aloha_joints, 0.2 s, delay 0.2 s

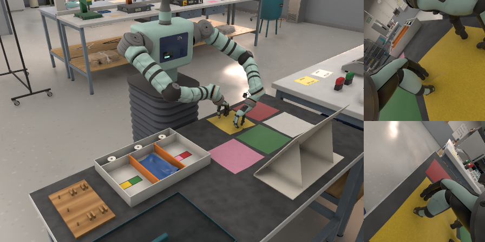R joints 62 5 -89 83 62 -47 25, 283 183 13, 0 -1 -100, 5 100 -1, 28, tips 12 18 105, 18 59 105, 3 59 105. L joints 39 49 -56 87 112 -65 -49, 416 174 13, 0 0 -100, 5 100 0, 25, tips 13 -21 105, 18 -58 105, 3 -58 105. Torso joints 316. Base. Camera 1305 -984 856, -66 56 -50, 65 76 0
[0.679, 0.862, -0.971, 1.526, 1.955, -1.130, -0.860, 0.31, 0.013, -0.021, 0.105, 0.018, -0.058, 0.105, 0.003, -0.058, 0.105, 1.083, 0.086, -1.548, 1.453, 1.088, -0.827, 0.428, 0.35, 0.012, 0.018, 0.105, 0.018, 0.059, 0.105, 0.003, 0.059, 0.105, 0.316, 0.000, 0.000, 0.000]

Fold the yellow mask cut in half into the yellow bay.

[0.675, 0.857, -0.970, 1.515, 1.958, -1.130, -0.873, 0.09, 0.014, -0.036, 0.100, 0.018, -0.049, 0.103, 0.003, -0.053, 0.104, 1.080, 0.085, -1.551, 1.444, 1.089, -0.823, 0.422, 0.19, 0.013, 0.028, 0.103, 0.018, 0.054, 0.105, 0.003, 0.057, 0.104, 0.315, 0.000, 0.000, 0.000]
